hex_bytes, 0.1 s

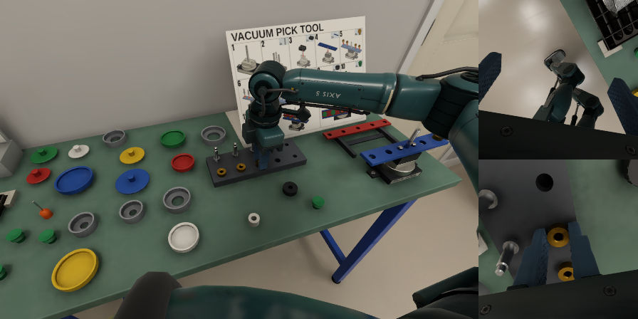R 53 415 410, 0 100 -1, 32 -1 -95, 21. L -524 233 -18, -1 100 1, 46 0 89, 110. Base. Head -18 45. Camera 451, 0 71 71, 100 0 0

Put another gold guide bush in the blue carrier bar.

7FC8097D9800800800FFF800800800800800800000800800800800800
